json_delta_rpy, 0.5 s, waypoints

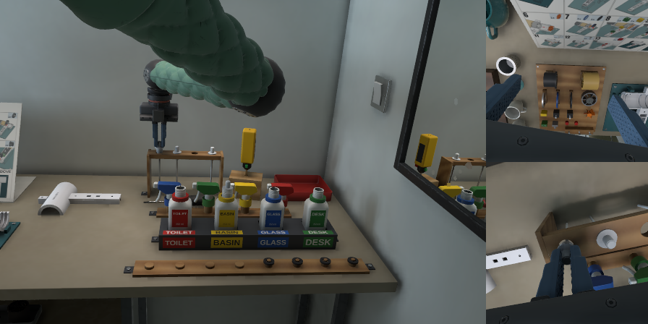R 930 -144 976, 0 0 -100, 19 -98 0, 10. L 717 569 1107, 0 0 -100, 0 -100 0, 110. Base. Camera -257 -467 1383, 93 5 -35, 8 -99 7

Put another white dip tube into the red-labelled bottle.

{"right": {"position": {"x": -11.4, "y": -4.4, "z": 137.4}, "rotation": {"roll": 0.1, "pitch": 0.0, "yaw": 0.0}, "grip": 0.00}, "left": {"position": {"x": -0.1, "y": 0.2, "z": -0.1}, "rotation": {"roll": 0.1, "pitch": 0.0, "yaw": 0.0}}}
